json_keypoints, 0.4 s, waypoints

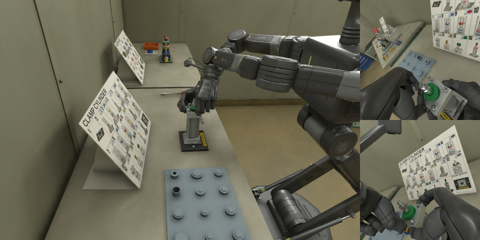R 544 -56 146, 0 94 -34, 100 0 0, 52, tips 15 13 124, 24 80 125, 6 80 125, -10 42 56, -22 42 51. L 519 -10 149, 0 0 -100, -39 -92 0, 1, tips 18 -36 106, 19 -61 108, 6 -44 72, -10 -40 64, -21 -39 58. Base. Camera 683 778 614, -9 -85 -53, -100 9 2
{"right": {"points": [544.0, -169.0, 186.7, 508.2, -56.0, 146.2, 580.0, -56.1, 145.9], "thumb": [15.0, 13.0, 124.4], "index": [23.9, 79.6, 125.4], "middle": [6.0, 79.9, 125.1], "ring": [-9.9, 42.2, 56.0], "little": [-21.7, 41.7, 50.6]}, "left": {"points": [519.2, -10.2, 269.2, 514.7, -19.6, 149.2, 522.9, -0.1, 149.2], "thumb": [17.7, -35.9, 105.7], "index": [18.5, -60.5, 108.0], "middle": [6.3, -43.6, 72.2], "ring": [-9.8, -40.3, 64.2], "little": [-21.1, -39.4, 57.7]}, "base": [0.0, 0.0, 0.000]}

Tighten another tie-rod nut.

{"right": {"points": [543.4, -167.1, 187.2, 515.0, -54.2, 146.6, 571.8, -54.2, 146.5], "thumb": [18.2, 48.5, 115.3], "index": [22.4, 59.0, 121.4], "middle": [5.5, 61.2, 120.1], "ring": [-10.4, 41.7, 56.7], "little": [-21.2, 41.3, 51.4]}, "left": {"points": [521.4, -8.1, 270.0, 511.9, -11.7, 150.0, 530.7, -5.0, 150.0], "thumb": [18.6, -44.0, 101.3], "index": [19.4, -50.7, 102.7], "middle": [6.3, -43.6, 68.3], "ring": [-9.8, -40.3, 61.3], "little": [-20.2, -40.4, 54.9]}, "base": [0.2, -0.1, 0.000]}
